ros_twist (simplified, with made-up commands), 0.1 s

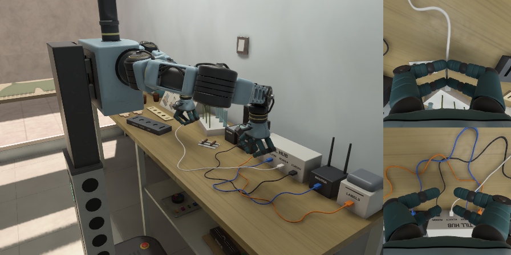R 411 -375 130, 0 0 -100, 0 100 0, 20, tips 19 -18 109, 19 18 109, -19 18 109, -19 -18 109. L 380 68 106, -1 0 -100, -41 91 1, 0, tips 19 6 110, 19 -7 110, -19 -7 109, -19 7 109. Base. Camera -226 -1046 602, 46 81 -37, 87 -50 -2

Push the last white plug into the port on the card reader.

right_twist: {linear: {x: 0.000, y: 0.000, z: 0.000}, angular: {x: 0.00, y: 0.00, z: 0.00}}
right_gripper: {position: 0.020}
right_thumb: {thumb_x: 0.000, thumb_y: 0.000, thumb_z: 0.000}
right_index: {index_x: 0.000, index_y: 0.000, index_z: 0.000}
right_middle: {middle_x: 0.000, middle_y: 0.000, middle_z: 0.000}
right_ring: {ring_x: 0.000, ring_y: 0.000, ring_z: 0.000}
left_twist: {linear: {x: 0.125, y: -0.199, z: -0.040}, angular: {x: 0.00, y: 0.03, z: -1.11}}
left_gripper: {position: 0.000}
left_thumb: {thumb_x: 0.000, thumb_y: 0.000, thumb_z: 0.000}
left_index: {index_x: 0.000, index_y: 0.000, index_z: 0.000}
left_middle: {middle_x: 0.000, middle_y: 0.000, middle_z: 0.000}
left_ring: {ring_x: 0.000, ring_y: 0.000, ring_z: 0.000}
cmd_vel: {linear: {x: 0.000, y: 0.000}, angular: {z: 0.00}}
